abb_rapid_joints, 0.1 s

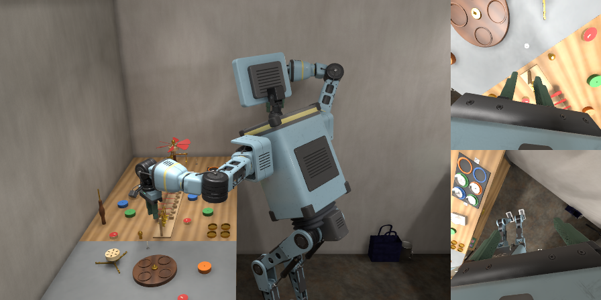R joints 25 137 36 117 144 -89 44, 341 -265 1187, 0 0 -100, 0 -100 0, 110. L joints 111 118 -80 104 95 -93 72, 228 659 948, -1 -1 -100, 100 -7 -1, 34. Torso joints 390. Base. Camera -978 1347 1779, 68 -63 -38, -69 -73 -3
T_ROB_R: MoveAbsJ [24.6,137.3,36.1,116.5,144.4,-89.1,43.7], vmax, fine, tool0;
T_ROB_R: g_MoveTo 110.0;
T_ROB_L: MoveAbsJ [110.6,118.1,-80.3,104.1,94.7,-92.7,72.3], vmax, fine, tool0;
T_ROB_L: g_MoveTo 34.2;
Set_torso [389.9];
Set_base [0.0,0.0,0.0];

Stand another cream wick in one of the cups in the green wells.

T_ROB_L: MoveAbsJ [110.8,116.7,-88.0,97.9,92.5,-85.3,70.1], vmax, fine, tool0;
Set_base [-0.2,-0.2,0.0];
